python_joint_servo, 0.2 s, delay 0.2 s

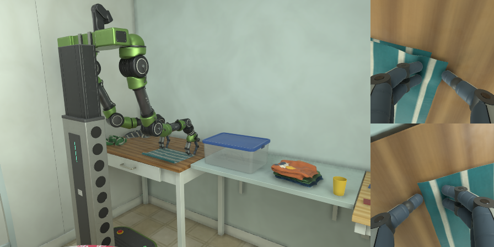R joints -6 13 77 -13 -54 -159, 600 -185 798, -4 1 -100, -98 18 4, 29, tips 0 -24 145, 12 23 146, -12 23 146. L joints -16 16 73 -17 -54 -151, 604 95 798, -4 -1 -100, 99 13 -4, 30, tips 0 24 145, 12 -23 147, -12 -23 147. Torso joints 678. Base. Camera -864 -1376 1400, 75 64 -20, 65 -76 -2
right.servo_j([-0.103, 0.220, 1.348, -0.219, -0.938, -2.782])
right.gripper.move(0.029)
right.move_thumb(0.000, -0.024, 0.145)
right.move_index(0.012, 0.023, 0.146)
right.move_middle(-0.012, 0.023, 0.146)
left.servo_j([-0.280, 0.280, 1.266, -0.303, -0.950, -2.628])
left.gripper.move(0.030)
left.move_thumb(0.000, 0.024, 0.145)
left.move_index(0.012, -0.023, 0.147)
left.move_middle(-0.012, -0.023, 0.147)
torso.move(0.678)
base.move(0.000, 0.000, 0.000)

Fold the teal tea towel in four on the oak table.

right.servo_j([-0.105, 0.216, 1.347, -0.220, -0.941, -2.781])
right.gripper.move(0.000)
right.move_thumb(0.000, -0.004, 0.138)
right.move_index(0.012, 0.007, 0.142)
right.move_middle(-0.012, 0.007, 0.142)
left.servo_j([-0.282, 0.274, 1.266, -0.299, -0.953, -2.627])
left.gripper.move(0.000)
left.move_thumb(0.000, -0.001, 0.134)
left.move_index(0.012, -0.003, 0.140)
left.move_middle(-0.012, -0.002, 0.139)
